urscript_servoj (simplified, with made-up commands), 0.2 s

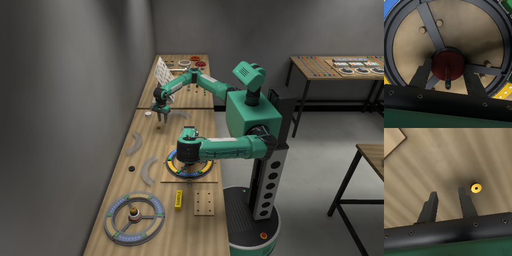R joints 96 63 -93 110 -87 91 -8, 539 -340 125, 0 0 -100, 82 -57 0, 37. L joints 105 13 -114 119 -87 65 61, 404 -15 34, 0 -1 -100, 66 75 0, 57. Torso joints 595. Base. Camera 577 1145 1104, -13 -80 -58, -99 17 -1
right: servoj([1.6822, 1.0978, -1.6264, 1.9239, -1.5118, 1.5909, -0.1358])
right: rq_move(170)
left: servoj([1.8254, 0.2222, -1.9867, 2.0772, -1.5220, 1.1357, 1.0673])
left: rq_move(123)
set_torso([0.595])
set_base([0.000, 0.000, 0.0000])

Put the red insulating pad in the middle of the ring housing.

right: servoj([1.6818, 1.0986, -1.6262, 1.9237, -1.5108, 1.5908, -0.1369])
right: rq_move(105)
left: servoj([1.8224, 0.2249, -1.9837, 2.0732, -1.5122, 1.1366, 1.0579])
left: rq_move(86)
set_base([0.000, 0.000, 0.0003])
